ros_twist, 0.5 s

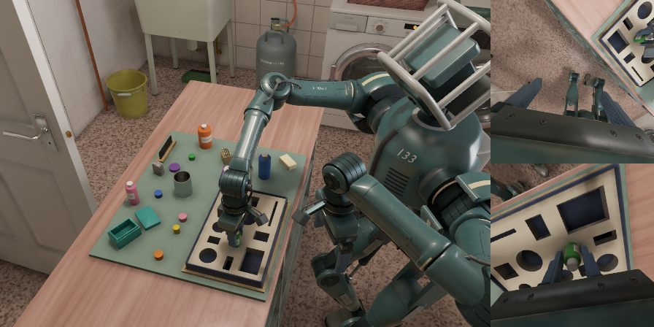R 518 -19 68, 0 0 -100, 61 79 0, 34. L 362 206 278, 0 0 -100, 0 -100 0, 110. Base. Camera 663 706 1024, -17 -71 -68, -97 24 -1

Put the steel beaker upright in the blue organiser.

right_twist: {linear: {x: 0.000, y: 0.000, z: 0.046}, angular: {x: 0.00, y: 0.00, z: 0.00}}
right_gripper: {position: 0.036}
left_twist: {linear: {x: 0.000, y: 0.000, z: 0.000}, angular: {x: 0.00, y: 0.00, z: 0.00}}
left_gripper: {position: 0.110}
cmd_vel: {linear: {x: 0.000, y: 0.000}, angular: {z: 0.000}}
